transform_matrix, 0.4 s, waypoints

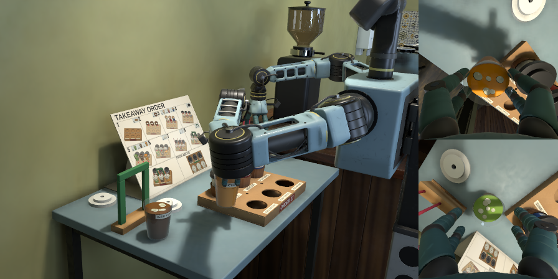R 523 -239 146, 0 0 -100, -74 67 0, 87, tips 19 -52 131, 19 51 131, -19 51 131, -19 -52 131. L 390 193 141, 1 0 -100, 70 -72 0, 62, tips 18 39 131, 19 -39 131, -19 -38 131, -19 39 131. Base. Camera -187 1204 612, 51 -80 -30, -84 -55 4
right matrix: -0.670 -0.742 0.001 0.523 -0.742 0.670 -0.004 -0.239 0.002 -0.003 -1.000 0.146; gripper: 0.087; thumb: 0.019 -0.052 0.131; index: 0.019 0.051 0.131; middle: -0.019 0.051 0.131; ring: -0.019 -0.052 0.131
left matrix: 0.718 0.696 0.007 0.390 0.696 -0.718 0.002 0.193 0.006 0.004 -1.000 0.141; gripper: 0.062; thumb: 0.018 0.039 0.131; index: 0.019 -0.039 0.131; middle: -0.019 -0.038 0.131; ring: -0.019 0.039 0.131
base: 0.000 0.000 0.000

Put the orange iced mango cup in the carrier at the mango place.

right index: 0.019 0.052 0.131; middle: -0.019 0.052 0.131
left matrix: 0.662 0.750 -0.004 0.269 0.750 -0.662 -0.001 0.063 -0.003 -0.003 -1.000 0.143; gripper: 0.048; thumb: 0.018 0.033 0.130; index: 0.019 -0.026 0.130; middle: -0.019 -0.026 0.130; ring: -0.019 0.027 0.130
